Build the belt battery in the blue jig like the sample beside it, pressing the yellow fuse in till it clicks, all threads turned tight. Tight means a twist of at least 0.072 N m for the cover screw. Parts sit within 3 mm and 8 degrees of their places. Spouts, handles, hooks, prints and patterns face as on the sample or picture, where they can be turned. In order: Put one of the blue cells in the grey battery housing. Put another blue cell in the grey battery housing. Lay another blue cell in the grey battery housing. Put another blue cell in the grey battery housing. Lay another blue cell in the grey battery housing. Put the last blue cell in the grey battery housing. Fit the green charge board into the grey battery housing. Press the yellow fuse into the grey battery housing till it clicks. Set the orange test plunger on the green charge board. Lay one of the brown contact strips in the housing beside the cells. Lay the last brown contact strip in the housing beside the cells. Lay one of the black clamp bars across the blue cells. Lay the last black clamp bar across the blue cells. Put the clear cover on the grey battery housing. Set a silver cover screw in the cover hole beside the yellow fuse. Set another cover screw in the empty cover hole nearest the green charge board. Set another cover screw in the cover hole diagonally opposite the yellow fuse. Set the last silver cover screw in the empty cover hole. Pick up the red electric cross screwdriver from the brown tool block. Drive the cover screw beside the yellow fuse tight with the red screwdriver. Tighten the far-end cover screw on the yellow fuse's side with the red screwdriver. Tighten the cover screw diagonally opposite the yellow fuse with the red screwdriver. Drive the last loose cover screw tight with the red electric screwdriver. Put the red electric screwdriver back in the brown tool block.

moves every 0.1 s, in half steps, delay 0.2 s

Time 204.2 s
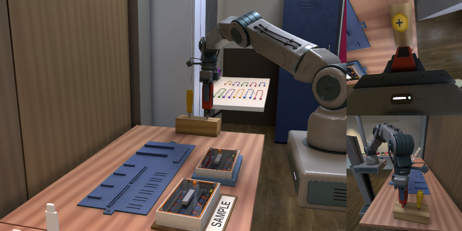C514 R541577647500600501536499593042e563502563

R499504498500500500518
hold
R500502500
hold
hold
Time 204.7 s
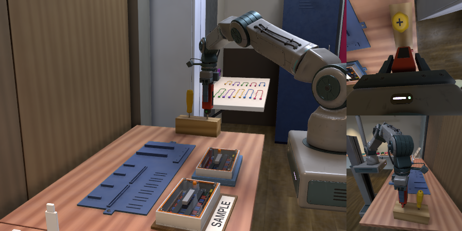C514 R541578647500600501536499593060e563502563

hold
hold
R500486500
R500468500
R500438500
